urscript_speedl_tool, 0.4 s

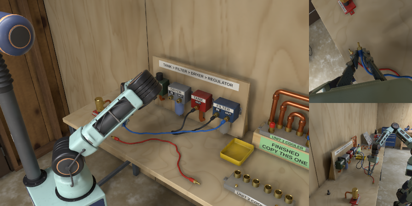R -204 893 1275, -22 91 36, 85 -1 53, 16. Base. Camera 992, -2 52 85, 100 4 0

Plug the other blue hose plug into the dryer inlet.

speedl(in_tool([0.015, 0.151, -0.141, -0.46, -0.01, 1.00]), a=5)
rq_move(255)
set_base([0.000, 0.000, 0.000])
